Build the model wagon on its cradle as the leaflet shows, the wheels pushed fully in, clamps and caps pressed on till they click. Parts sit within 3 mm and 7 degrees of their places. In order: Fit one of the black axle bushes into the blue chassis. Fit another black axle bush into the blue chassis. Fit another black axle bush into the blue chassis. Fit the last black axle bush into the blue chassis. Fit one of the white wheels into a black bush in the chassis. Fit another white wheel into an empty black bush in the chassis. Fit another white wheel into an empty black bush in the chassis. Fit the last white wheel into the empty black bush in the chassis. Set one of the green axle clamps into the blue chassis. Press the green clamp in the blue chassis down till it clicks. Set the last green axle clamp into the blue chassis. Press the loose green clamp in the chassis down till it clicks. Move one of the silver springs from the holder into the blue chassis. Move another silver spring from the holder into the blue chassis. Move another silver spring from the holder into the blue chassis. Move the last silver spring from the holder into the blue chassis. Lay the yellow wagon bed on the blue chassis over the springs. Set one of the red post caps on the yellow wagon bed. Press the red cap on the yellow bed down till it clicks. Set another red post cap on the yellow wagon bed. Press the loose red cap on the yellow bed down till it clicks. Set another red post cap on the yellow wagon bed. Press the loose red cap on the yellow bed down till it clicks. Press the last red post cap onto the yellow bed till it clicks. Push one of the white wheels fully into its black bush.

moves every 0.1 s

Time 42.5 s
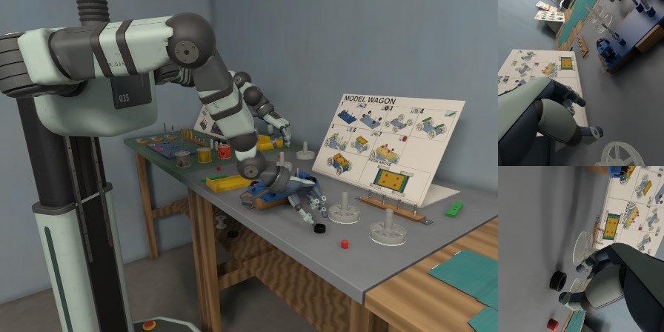C516 R539583430553571453566500575025t512514605i513564605m505537562r491534555e475486404 L527564537519598504429511570024t512486605i512436606m505463562r492466556e442503582

R499501501 L523511533515505489500
R499499499500500499500 L524511533515504489500
L526512533514504489500
L528513533514505489500
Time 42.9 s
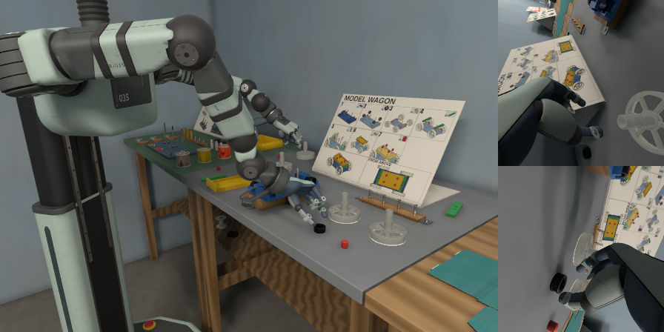C516 R538583431554570453566499575025t512514605i513564605m505537562r491534555e475487403 L540569552536591522436507576024t512486605i512436606m505463562r492466556e446501581

L530513534514505488500
L533514534513504489500
L535515533512504490500
L536515530511503491500
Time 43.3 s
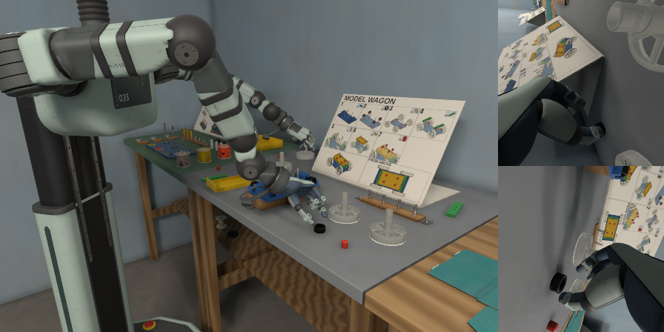C516 R538583430554570453566499575025t512514605i513564605m505537562r491534555e475487403 L557576567551579534442502581024t512486605i512436606m505463562r492466556e459498578

L537514528509503492500
L535512522506503494500
L530511514504502497500
L522508508502501498500
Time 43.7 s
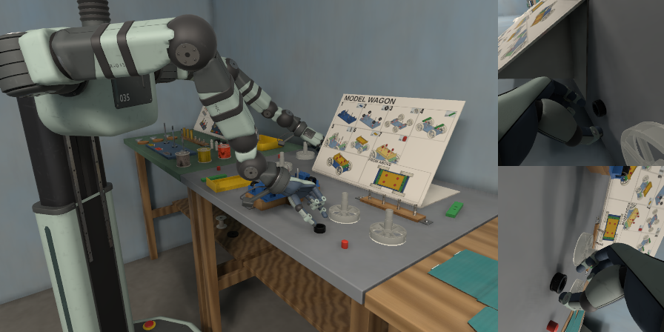C516 R539583430554570453566499575025t512514605i513564605m505537562r491534555e475487403 L572583576557572539444499583024t512486605i512436606m505463562r492466556e479500567

L514505504
L506502501
hold
hold
hold
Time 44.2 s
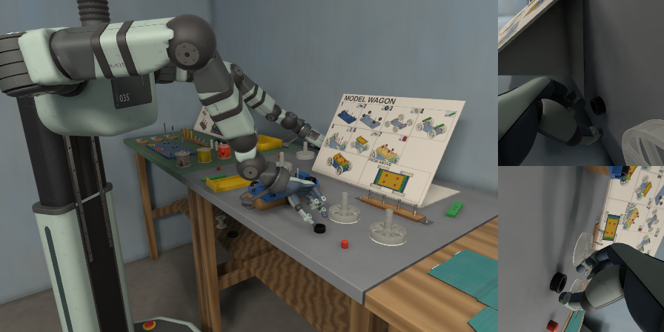C516 R539583430554570453566499575025t512514605i513564605m505537562r491534555e475487403 L575584577558572539444500583024t512486605i512436606m505463562r492466556e483505562

hold
R499500499
R499500498 L498497499
hold
R498499498
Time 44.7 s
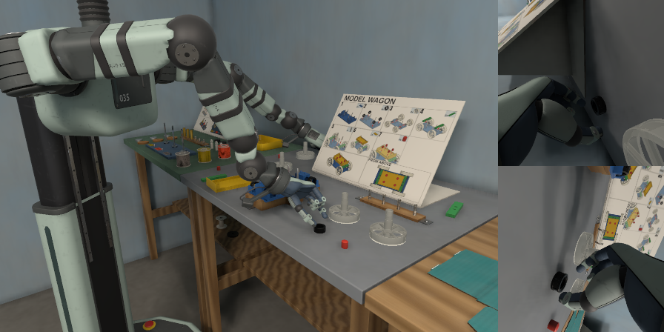C516 R538583430554570453566499575025t512514605i513564605m505537562r491534555e475487403 L575584577558572539444500583024t512486605i512436606m505463562r492466556e483504563

hold
hold
L501502494
L502506490
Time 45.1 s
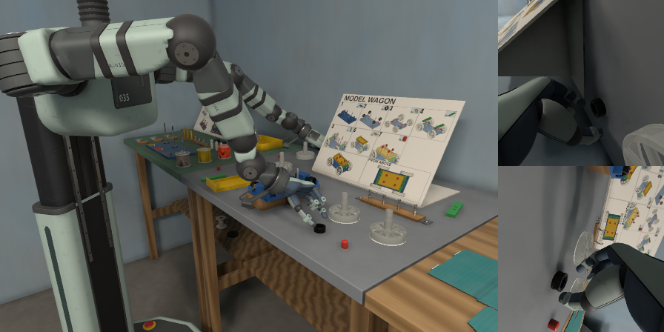C516 R538583430554570453566499575025t512514605i513564605m505537562r491534555e475487403 L576585575558572539444500583024t512486605i512436606m505463562r492466556e484505562

L501508492500501499500
L500507497
L498505498
L498502498
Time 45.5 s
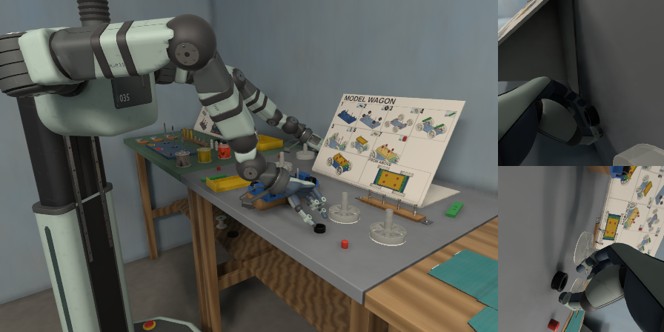C516 R538583430554570453566499575025t512514605i513564605m505537562r491534555e475487403 L576588574559571539445500583024t512486605i512436606m505463562r492466556e485509560

L498500499
hold
hold
Lt500496500i500505500
L498499499t500495500i500506500
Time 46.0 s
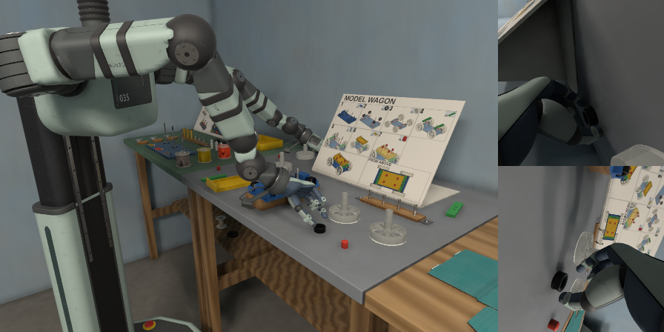C516 R538583430554570453566499575025t512514605i513564605m505537562r491534555e475487403 L576588574559571539445500583022t512485605i513438606m506463562r492466556e485509559

L498499500t500495500i500506500
Lt500495500i500507500
Lt500496500i500507500
Lt500495500i500507500
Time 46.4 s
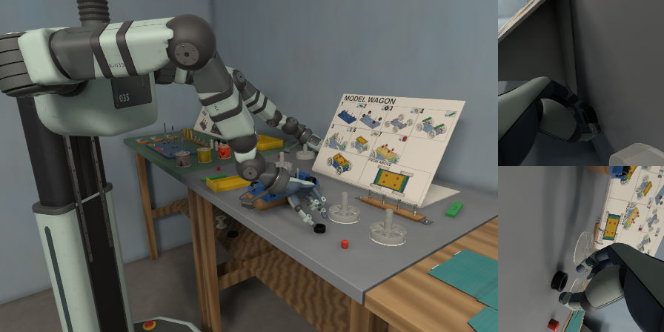C516 R538583430554570453566499575025t512514605i513564605m505537562r491534555e475487403 L576589574559571539445500583014t512481605i512444606m506463562r492466556e485510559

Lt501498500i501504499
Lt501493498i501508497m500500499r500500498
L498497499m500500497
L498495499t501495499i501504499r500500497
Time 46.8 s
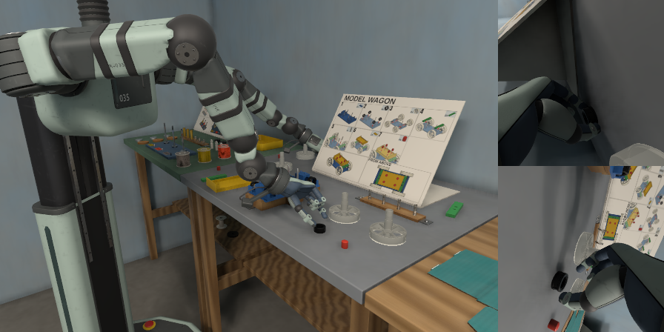C516 R538583430554570453566499575025t512514605i513564605m505537562r491534555e475487403 L576588574559571539445500583014t512481604i513446605m506463560r492466554e485509559

L499493499m500500497
L499490499m500500498r500500498
L497483501499498501500r500499498
L494472503495496501500e488479515
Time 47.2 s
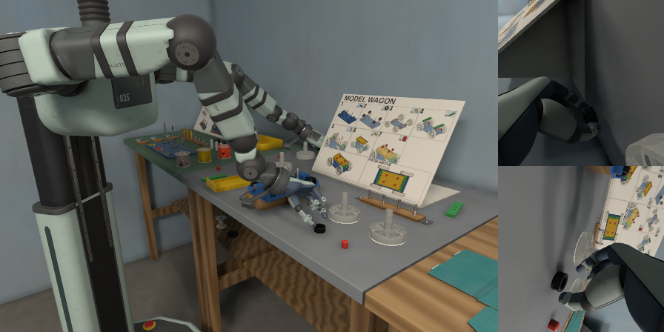C516 R538583430554570453566499575025t512514605i513564605m505537562r491534555e475487403 L576583575557572539443501582014t512481605i513445606m506463558r492466551e484505562

L490468504491493501500e481478519
L487473504487491502500e479485517
L486479502485490503500e481490514
L486484500485489503500
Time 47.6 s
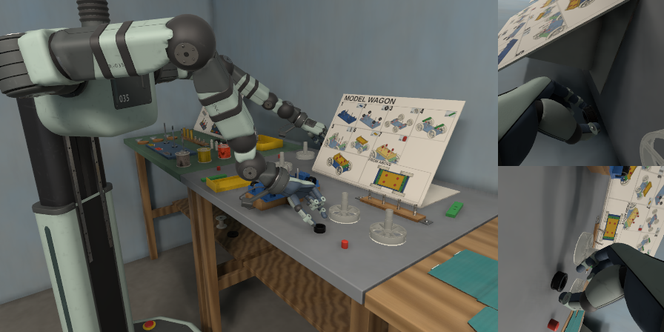C516 R538583430554570453566499575025t512514605i513564605m505537562r491534555e475487403 L571573576550581530432514572014t512481605i513445606m506463558r492465551e475497570

L486488497485489503500
L485489495485489503500
L485490492485489503500
L485492489485489502500
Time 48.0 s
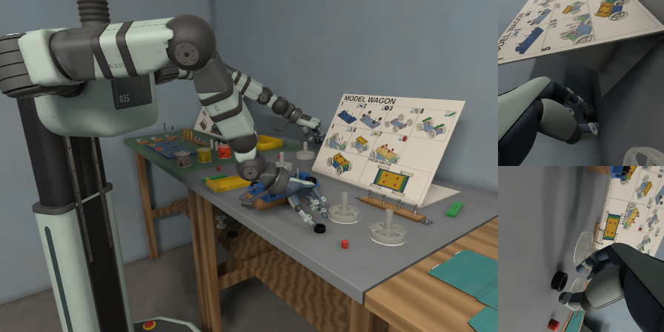C516 R538583430554570453566499575025t512514605i513564605m505537562r491534555e475487403 L565569573541589519421525555014t512481605i513445606m506463558r492465551e466496575

L485493486485489502500
L486494484485489502500
L487495481484490503500
L487496479484490503500
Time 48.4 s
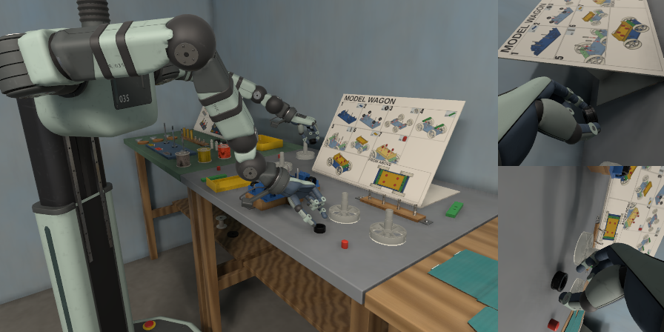C516 R538583430554570453566499575025t512514605i513564605m505537562r491534555e475487403 L559567566535594503412532535014t512481605i513445606m506463558r492465551e458498578

L487497477485489503500
L487497475485489502500
L487497472485489502500
L487498470485489503500
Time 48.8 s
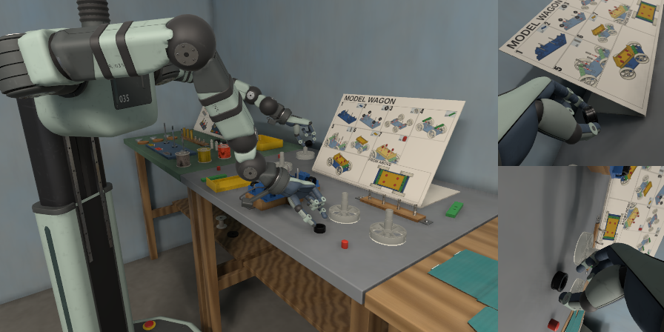C516 R538583430554570453566499575025t512514605i513564605m505537562r491534555e475487403 L553566554531594488406533512014t512481605i513445606m506463558r492465551e452500580

L488499469485490503500t501494499i500506499m500500499
L488499467485490502500t501493498i500507498r500500499
L488500466485489502500t501492498i500508498m500500498
L488500465484489503500i501507498
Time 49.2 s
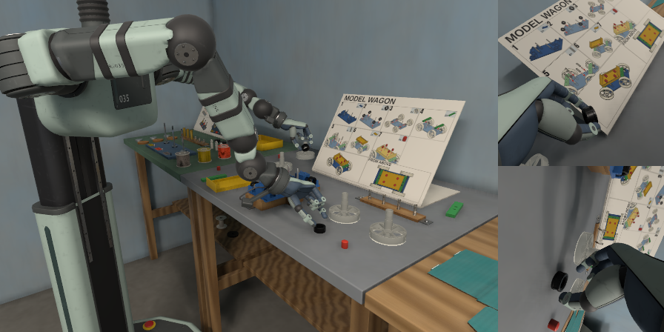C516 R538583430554570453566499575025t512514605i513564605m505537562r491534555e475487403 L548566539530591471405528489013t513481604i513445605m506463556r492465550e451501580

L488501463484490503500r500499499
L487502462485490502500i501508498m500500499
L487502462486489502500t501492499r500499499
L487503463485489503500t501493499i501507498
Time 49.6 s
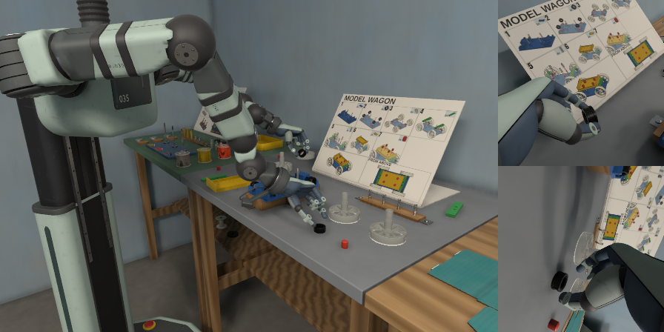C516 R538583430554570453566499575025t512514605i513564605m505537562r491534555e475487403 L542567523532584456407519469013t513481604i513445605m506463555r492464549e455500579

L487504462485490502500t501495499i501505499
L486505461485490502500t501494499m500500501r500501501
L486507464486490502500t500494499
L486508469488491502500
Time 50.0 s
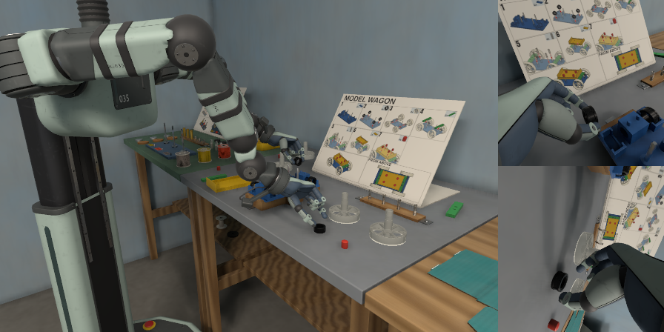C516 R538583430554570453566499575025t512514605i513564605m505537562r491534555e475487403 L536570506536575444412506452014t513481604i513445606m506463556r492465550e468496574

L489509476491493502500m500500501r500500501
L492509484494496501500
L495507490496498500500
R499499500
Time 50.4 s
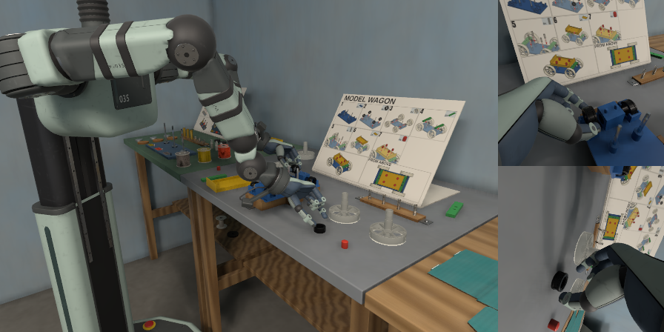C516 R538583430554570453566499575025t512514605i513564605m505537562r491534555e475487403 L533574500538570440415499447014t513481604i513445606m506463556r492465550e478497568

hold
hold
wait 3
L499500500
hold
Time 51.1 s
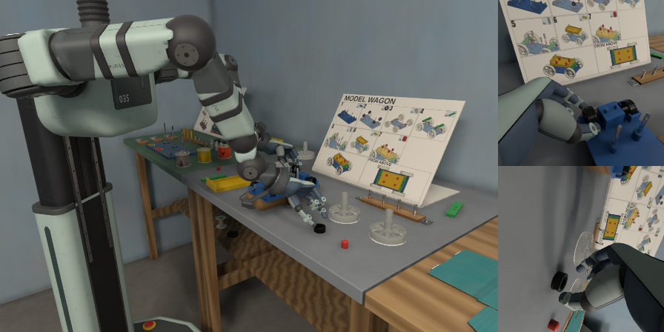C516 R538583430554570453566499575025t512514605i513564605m505537562r491534555e475487403 L533574500538570440415500447014t513481604i513445606m506463557r492465551e479497567

hold
hold
R499503496500501500500 L498502500502499501500
R499507494 L498504500503498502500
R500509496
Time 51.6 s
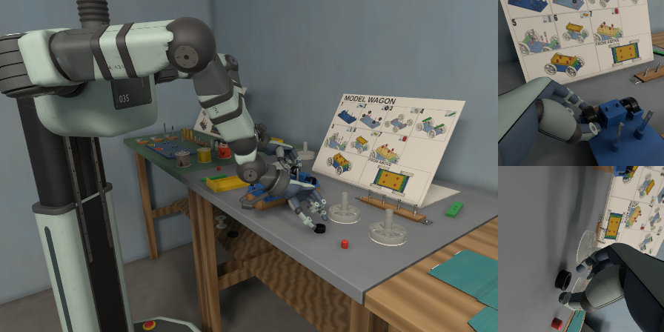C516 R538585429553570452567500574025t512514605i513564605m505537562r491534555e475488403 L533575501537572442416500445014t513481604i513445606m506463557r492465551e480497567

R499508499 L499500500501499500500
R498506500
R499503499
R499501499
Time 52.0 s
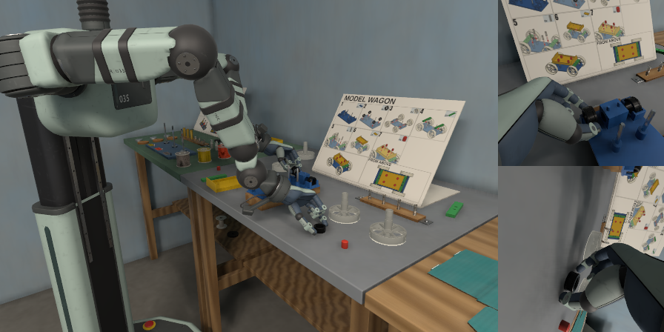C516 R539588428553570452567499574025t512514605i513564605m505537562r491534555e475491403 L533575501538573443417500445014t513481604i513445606m506463557r492465551e480497566

hold
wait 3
L498500499
Rt501500500
hold
